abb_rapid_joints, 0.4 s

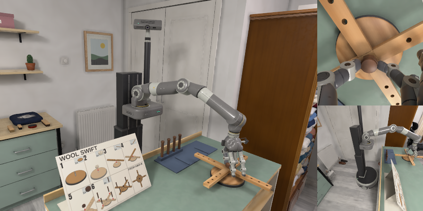R joints -12 70 -19 46 -2 79 8, 805 65 93, 0 0 -100, 84 -54 0, 29, tips 0 -30 175, 30 101 174, 0 23 177, -30 99 175. Torso joints 852. Base. Camera 1265 -996 710, -69 68 -25, 70 72 4
MoveAbsJ [-12.5,70.3,-19.4,45.9,-2.4,78.6,7.8], vmax, fine, tool0;
g_MoveTo 29.2;
Set_thumb [0.0,-29.6,175.5];
Set_index [30.3,100.7,173.9];
Set_middle [0.0,22.9,177.5];
Set_ring [-30.3,99.1,174.9];
Set_torso [852.1];
Set_base [0.0,0.0,0.0];

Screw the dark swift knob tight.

MoveAbsJ [-15.8,71.2,-28.0,46.7,6.4,79.5,51.7], vmax, fine, tool0;
g_MoveTo 14.6;
Set_thumb [0.0,-11.1,169.5];
Set_index [30.3,94.4,176.7];
Set_middle [0.0,-5.2,165.8];
Set_ring [-30.3,95.6,175.4];
